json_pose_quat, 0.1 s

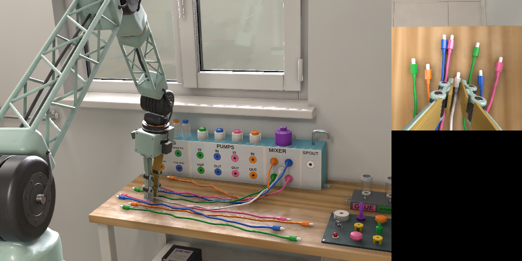R 913 207 26, 3 17 -98, 99 -16 0, 13. Camera -576 -621 761, 88 38 -29, 38 -92 -6
{"arm": {"position": [0.913, 0.207, 0.026], "rotation": [0.057, -0.758, -0.646, -0.066], "gripper": 0.013}}

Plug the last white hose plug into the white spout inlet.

{"arm": {"position": [0.913, 0.207, 0.034], "gripper": 0.000}}
